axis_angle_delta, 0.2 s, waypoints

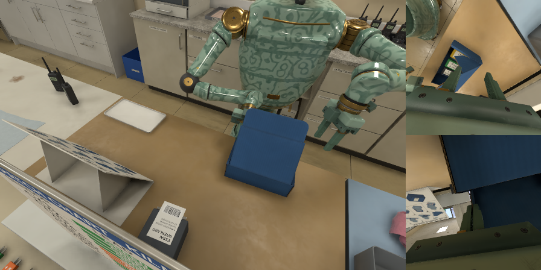R 452 -151 123, 95 -20 -24, 20 98 0, 2. L 529 104 242, 15 -16 -98, 97 20 12, 54. Base. Camera 1043 -217 717, -69 -9 -72, -17 98 4

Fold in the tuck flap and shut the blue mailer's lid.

right position: 0.0 0.0 0.0; rotation: -0.43 -0.71 -0.55 0.4; gripper: 0.0
left position: 0.2 -4.3 1.9; rotation: 0.41 0.26 -0.87 15.4; gripper: 5.9
base: 0.0 0.0 0.0
